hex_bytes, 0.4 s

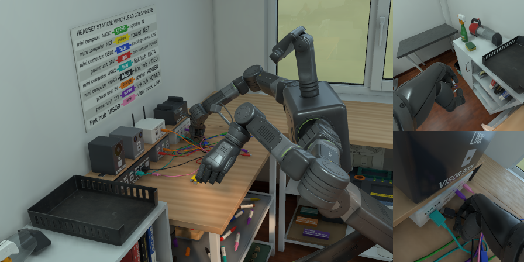R -74 911 2093, -22 97 3, 12 -1 99, 0, tips 18 39 106, 19 54 108, 7 44 65, -10 41 58, -22 41 53. L -11 638 1180, -34 91 23, 57 0 82, 7, tips 17 -31 107, 18 -62 108, 6 -43 74, -10 -40 66, -22 -39 60. Base. Camera 907, -2 38 92, 100 6 0

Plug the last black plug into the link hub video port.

75180B7C47C48608ECFFF80682B7E78117D47E180180D7EE80180D7F47FB80E7F180E7FD80B800800800EEC8008008008008008008008008008008008008008008008047FF807
